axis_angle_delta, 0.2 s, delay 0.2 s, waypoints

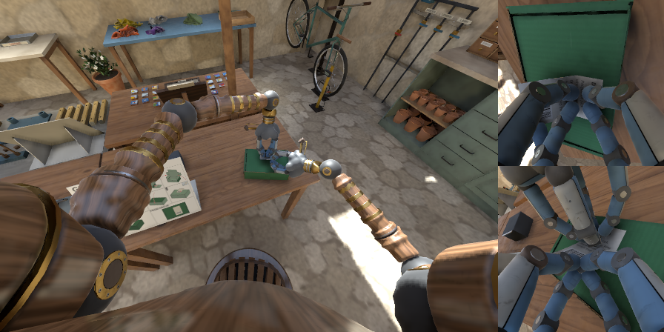R 631 -70 926, 44 77 -47, -17 -44 -88, 8, tips 0 -14 175, 12 -1 174, 0 14 175, -12 1 174. L 697 -28 899, -34 -2 -94, 62 74 -24, 14, tips 0 16 178, 17 0 179, 0 -17 179, -17 0 178. Base. Camera 108 5 1626, 56 6 -83, 10 -99 0

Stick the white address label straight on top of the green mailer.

right position: -0.7 -0.4 0.1; rotation: -0.36 -0.91 -0.21 0.4; gripper: 0.8; thumb: 0.0 0.1 0.0; index: 0.1 0.0 0.0; middle: 0.0 0.1 0.0; ring: -0.1 -0.2 -0.1
left position: -0.1 0.0 -0.4; rotation: 0.96 0.21 0.19 0.1; gripper: 2.3; thumb: 0.0 0.9 0.4; index: 0.0 0.0 0.0; middle: 0.0 0.0 0.0; ring: -0.4 0.1 0.2
base: 0.0 0.1 0.0
